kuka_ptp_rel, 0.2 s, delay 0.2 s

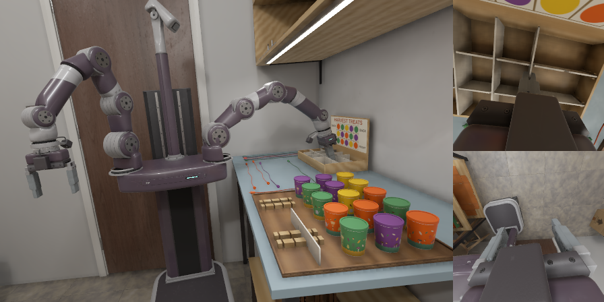R joints 35 -4 16 126 0 42 -35, 273 -340 129, 0 0 -100, 0 -100 0, 94. L joints 98 51 6 67 6 40 -18, -5 765 41, 3 28 -96, 99 -11 0, 2. Torso joints 600. Base. Camera 1031 80 347, -97 15 -20, 17 98 -8

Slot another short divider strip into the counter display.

R: PTP_REL {A1 0.06, A2 0.04, A3 0.01, A4 -0.03, A5 0.02, A6 -0.02, A7 -0.08}
L: PTP_REL {A1 0.01, A2 -0.09, A3 0.03, A4 0.10, A5 0.01, A6 -0.06, A7 -0.02}
L: GRIP(14.6)
